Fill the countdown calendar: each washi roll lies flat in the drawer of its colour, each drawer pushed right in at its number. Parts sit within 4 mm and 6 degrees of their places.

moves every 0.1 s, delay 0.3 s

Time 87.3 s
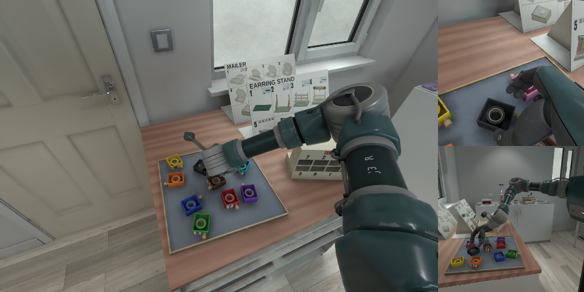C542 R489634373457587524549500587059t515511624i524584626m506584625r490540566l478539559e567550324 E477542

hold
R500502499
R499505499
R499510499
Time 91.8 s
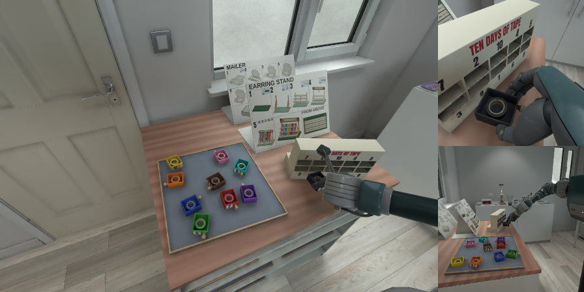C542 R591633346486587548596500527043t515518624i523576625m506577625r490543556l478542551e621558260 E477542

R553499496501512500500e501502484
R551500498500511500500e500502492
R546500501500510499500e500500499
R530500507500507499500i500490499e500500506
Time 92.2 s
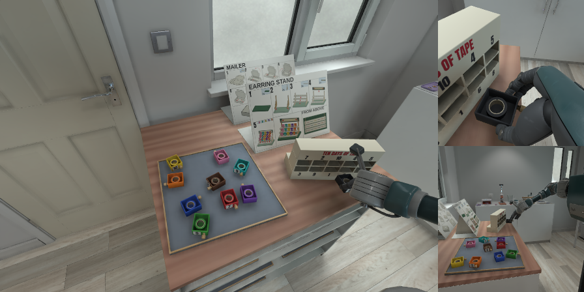C542 R615633344494586550599500511043t515518624i523576625m506577625r490543556l478542551e623557250 E477542

R514499512
R503499512500501500500
R500499508
R499499504
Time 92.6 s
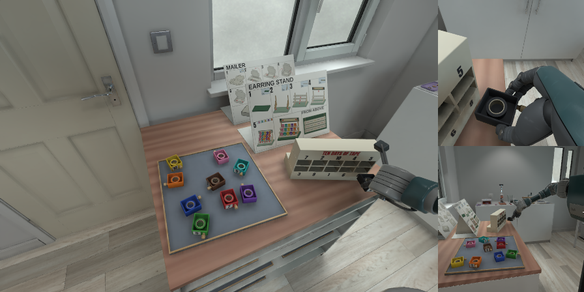C542 R631634346501587550600500498043t515519624i524577625m506577625r490543556l478542551e622558248 E477542

hold
hold
hold
R499499501501501499500
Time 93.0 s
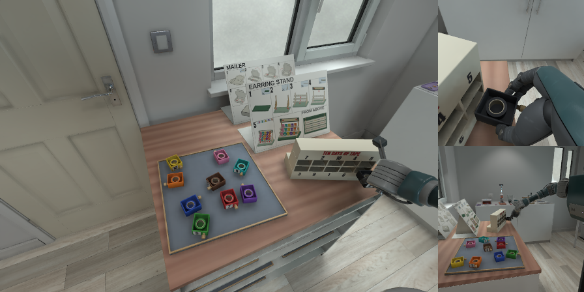C542 R632633349501587550600500498043t515519624i524577625m507577625r490543556l478542551e622558251 E477542

R499500503501502498500
R499500504
R499500504
R500499504
R500499504
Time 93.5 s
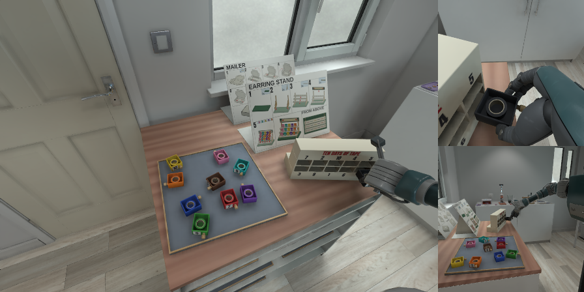C542 R632634350503586551600499496043t515519624i524577625m507577625r490543556l478542551e622558253 E477542

R500499505
R499499506
R499499507
R499499509
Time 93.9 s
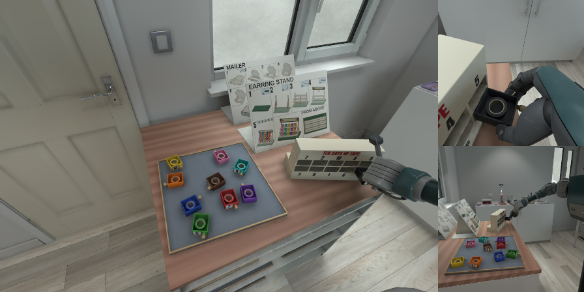C542 R632634352503586551600498496043t515519624i524577625m507577625r490543556l478542551e622558255 E477542

hold
Rt504521496m499488497
R498499502
hold
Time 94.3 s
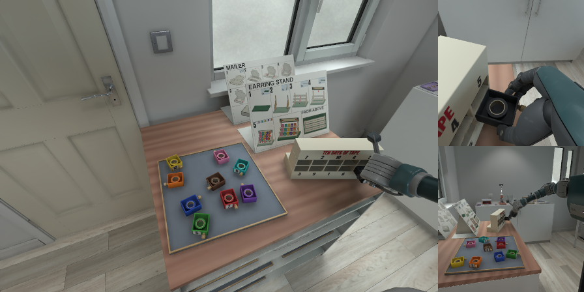C542 R632634355503586551600498496043t514519624i524576625m506577625r490543556l478542551e622558258 E477542

Rt503516497i499492499m500491498
Rt501505499i500497499m500497499
Rt500499500i500501500m500501500
Rt500499500i500501500m500501500
Rt500499500i500502500m500502500
Rt500498500i500502500m500502500
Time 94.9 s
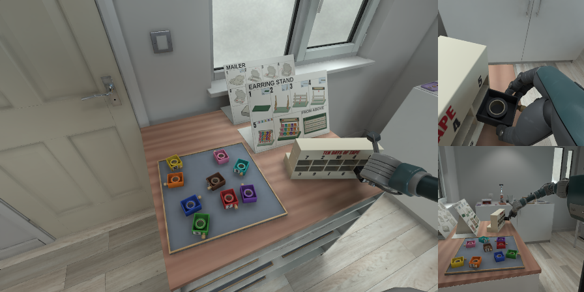C542 R632634355504586551600498496046t514517624i524577625m506578625r490543556l478542551e621558258 E477542

Rt500495500i500504500m500505500r500499501l500499501
Rr500497503l500498504
Rt501497500i500502500m500501500r500498506l500499503
Rl501499506
R499498499r500500503
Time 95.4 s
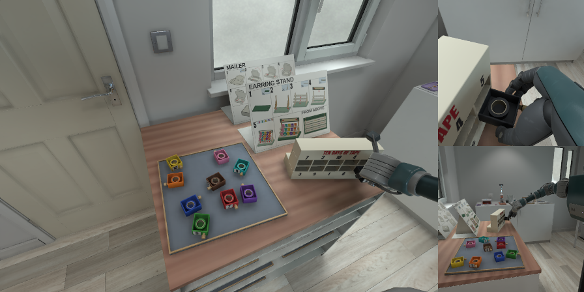C542 R632634356503586551600498496052t514514624i524580625m506581625r490542556l478541551e621558258 E477542

R500493499r500500502l501499504
R501487499499500501500r500500502
R506488499497502505500r500500502
R512492500494505510500r500500502
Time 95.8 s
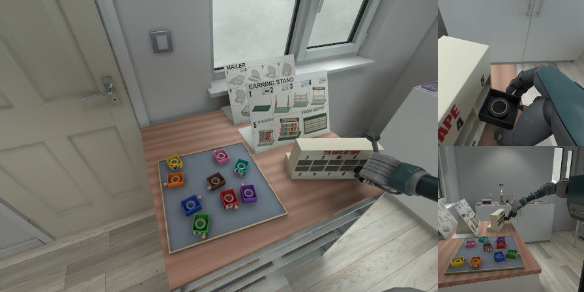C542 R632633356503586551600498496056t515512624i524582625m506582625r490540562l479539558e621558258 E477542

R517497501493506514500r500500502
R517500502493506514500e498504509
R513504502495504510500
R508507503497502505500
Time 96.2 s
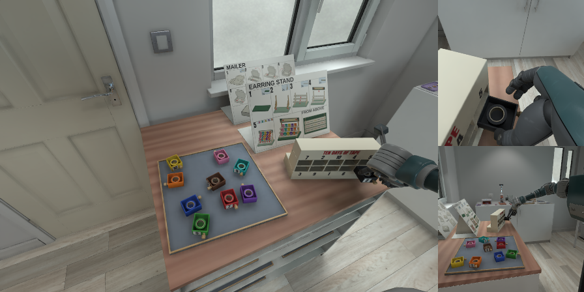C542 R635629356499588547600505493056t515512624i524582625m506582625r490540565l479539559e622558257 E477542

R505510503
R504511503
R502509501
R500505498
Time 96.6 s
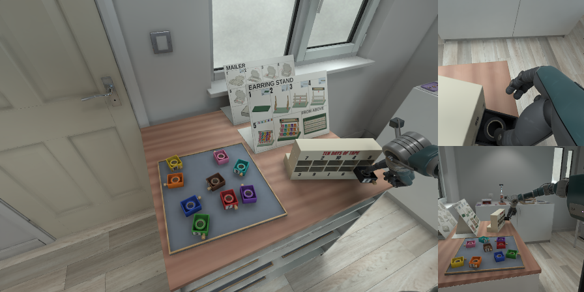C542 R640632357488591540597519486056t515512624i524582625m506582625r490540566l479539559e621559260 E477542

R499501496
R499499496
R498494496
R496489495
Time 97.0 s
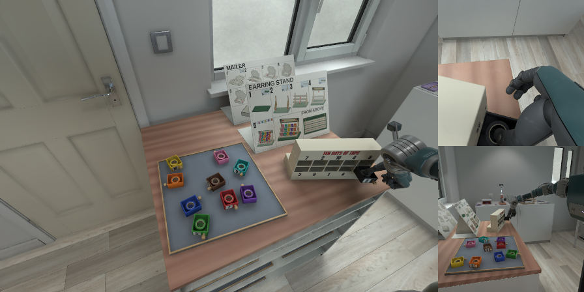C542 R642636358488591540597519486056t515512624i524582625m506582625r490540566l479539559e620559262 E477542

R491485493501499499500
R486484490502498497500
R479489486503496493500
R472494483505493491500e503501478
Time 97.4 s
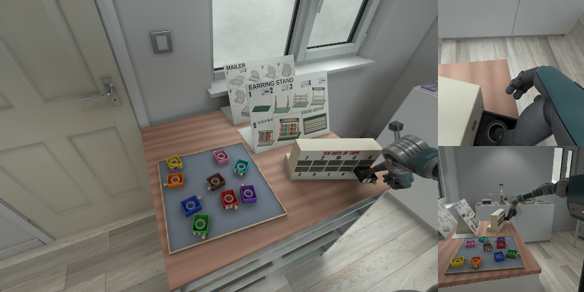C542 R641634356488591540597519486056t515512624i524582625m506582625r490540566l479539559e621559260 E477542

R468496482506492490500e502501478
R470496483506493490500e501501484
R477497488505494493500e500499491
R486500492503496495500e500501494
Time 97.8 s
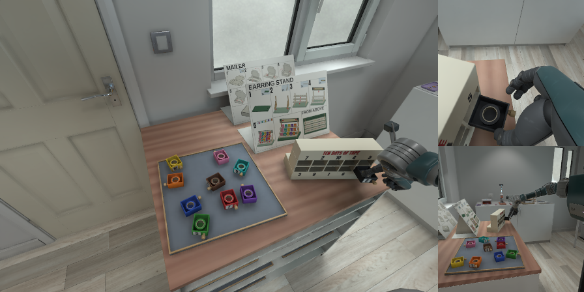C542 R633629351493590544599511492056t515512624i524582625m506582625r490540566l479539559e622558253 E477542

R493500496e500499499
hold
hold
R499499500
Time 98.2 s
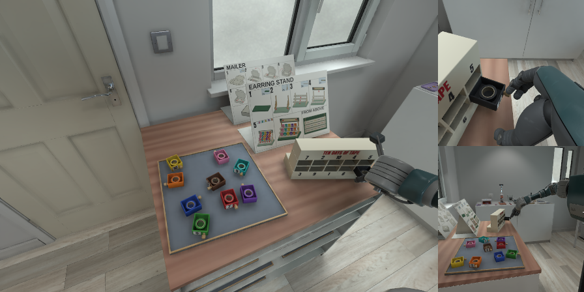C542 R624628346499587549600500501056t515512624i524582625m506582625r490540566l479539559e623558247 E477542

hold
hold
hold
R499499500
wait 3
R500498500499503501500t500494500i500505500m500505500
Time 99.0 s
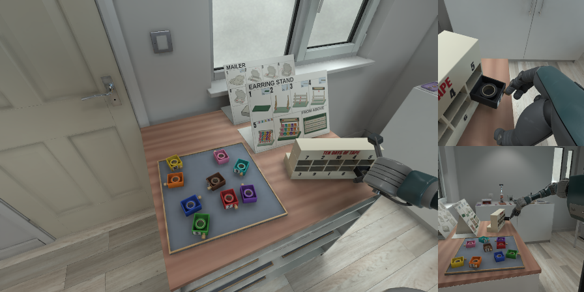C542 R623627346499587550600500502056t515512624i524582625m506582625r490540566l479539559e623558247 E477542

R500495501498506503500t500489500i500511500m500511500
R500492503496510506500t500485500i500515500m500516500
R501490504495514509500t500486500i500514500m500514500
R501488505495515510500
R501488505496515510500
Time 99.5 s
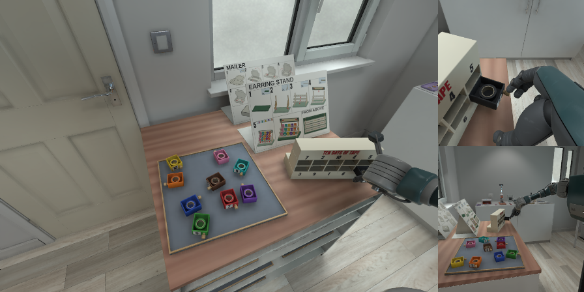C542 R624627346500587549600502497067t515506624i524588626m506587625r490540566l479539559e623558249 E477542

R501488504497516510500e498505514
R501489504497516510500
R501489504498516510500
R502489504499516511500
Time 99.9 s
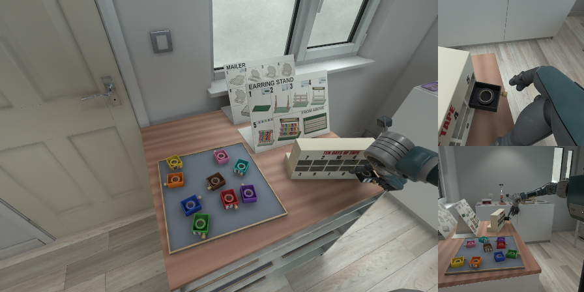C542 R624623348497590543596514476094t515492624i524602626m506601625r490540566l479539559e622558255 E477542

R502490503500516511500
R502490504500515510500
R502491504501515510500
R503492505502516510500
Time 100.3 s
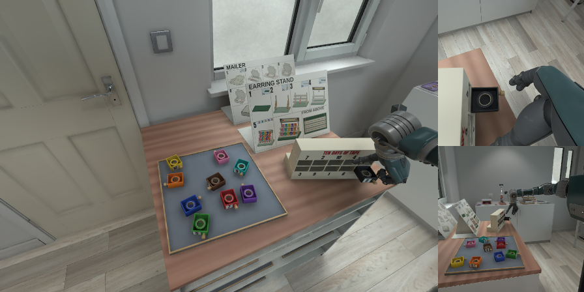C542 R625618350493591541585527454095t515492624i524602626m506601625r490540566l479539559e621559260 E477542

R503492505503516510500
R503493505504516510500
R503495506504516509500
R503497506504516509500
